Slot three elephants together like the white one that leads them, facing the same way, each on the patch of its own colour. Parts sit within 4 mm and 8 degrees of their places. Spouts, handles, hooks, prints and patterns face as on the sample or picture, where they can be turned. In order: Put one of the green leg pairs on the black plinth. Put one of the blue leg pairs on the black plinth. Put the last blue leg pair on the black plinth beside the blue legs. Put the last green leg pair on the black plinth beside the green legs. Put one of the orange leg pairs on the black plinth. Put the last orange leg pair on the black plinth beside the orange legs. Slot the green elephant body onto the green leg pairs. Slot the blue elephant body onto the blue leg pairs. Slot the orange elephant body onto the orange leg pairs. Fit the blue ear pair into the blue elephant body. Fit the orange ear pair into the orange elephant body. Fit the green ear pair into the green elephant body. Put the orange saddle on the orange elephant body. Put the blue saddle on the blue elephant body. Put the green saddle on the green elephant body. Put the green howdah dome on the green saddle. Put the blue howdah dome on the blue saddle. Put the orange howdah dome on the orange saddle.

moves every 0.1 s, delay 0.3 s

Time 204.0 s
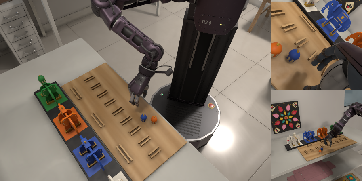C552 R504672374500600500437500422039t513514604i520565605m505564605r492534555l482533550e470599430

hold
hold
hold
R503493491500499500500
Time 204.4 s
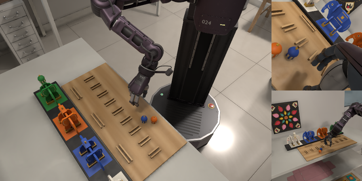C552 R504672374500600500437500422039t513514604i520565605m505564605r492534555l482533550e470599430

R506488480500497500500
R509490468500495500500
R510497464500495501500
R509505468500496501500
R506509479500497500500
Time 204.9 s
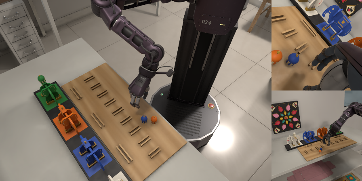C552 R505669367501600500440501420039t513514604i520565605m505564605r492534555l482533550e472597426

R504508490499498500500
R502503497
Re501498498
R501499500500500500500
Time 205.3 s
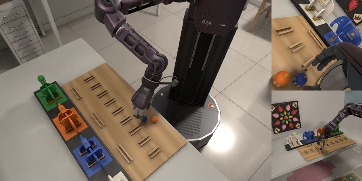C552 R508672358500600501444501417039t513514604i520565605m505564605r492534555l482533550e475599418

R501499500
hold
R501506501t500505500i500495500m500496500
R501516501500499500500
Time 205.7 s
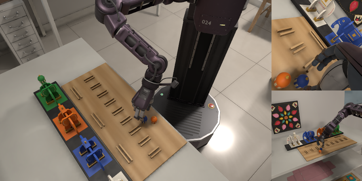C552 R508672357500600500444500417039t513514604i520565605m505564605r492534555l482533550e476598418

R502523501t500505500i500494500m500496500
R502524500t500504500i500494500m500496500
R501519500500499500500t500504500m500496500
R501512500t500504500m500496500
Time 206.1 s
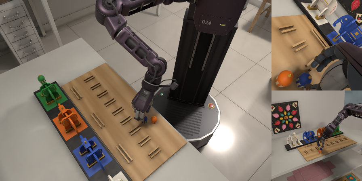C552 R508677357500600500445500417030t513518604i520560606m505560605r492534555l482533550e476601417

R501506501t500503499i499497499m500499500
Rt500506499i499496499m500498500r500500498l501500498
hold
Rt500503500r500500497l501500498
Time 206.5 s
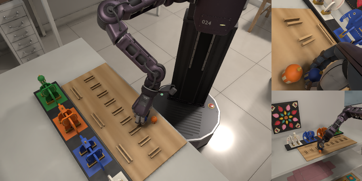C552 R508683357500600500445500416021t513522604i520555605m505556605r492534555l482533550e477605416

Rt501503499i500497499m500498499l500500498
Rt501504499i500496499r500500498
Rr500501498l500501499
hold
R500496499t500505499l500501499
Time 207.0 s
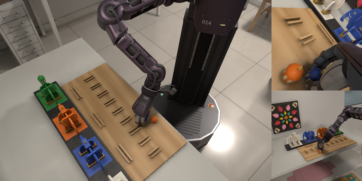C552 R508683358500600500445500416019t513523604i520554605m505555605r492534552l482533547e477605416

R498488498500501500500e499489500
R490479492r500500499e497483503
R480473485500502500500
R470470478
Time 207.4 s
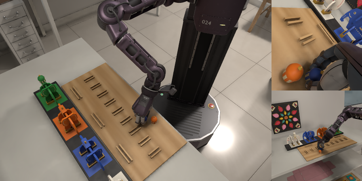C552 R508682357500600500445500416019t513523604i520553605m505555605r492535551l482534546e477604416

R464469473500502501500
R462470471500502501500
R462471471500503501500
R462470471500503500500
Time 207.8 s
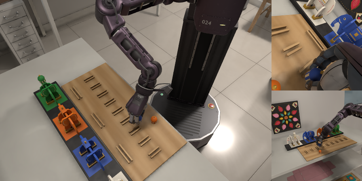C552 R499672351501600500444501417019t512523604i520553605m505555605r492535550l482534546e475597419

R462470471e506486491
R462470471500502501500
R461471471500503501500
R462473472
